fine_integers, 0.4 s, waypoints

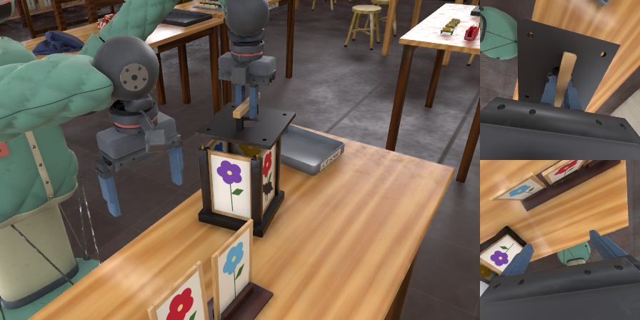R 739 46 259, 0 0 -100, -1 -100 0, 110. L 656 363 270, 0 0 -100, 93 38 -1, 16. Camera 1254 -232 657, -62 59 -52, 70 71 -2
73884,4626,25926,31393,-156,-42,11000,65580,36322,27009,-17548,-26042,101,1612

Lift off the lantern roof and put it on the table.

75818,3985,25491,31190,-3517,-20,8900,71740,43947,27104,-18459,-25413,137,39
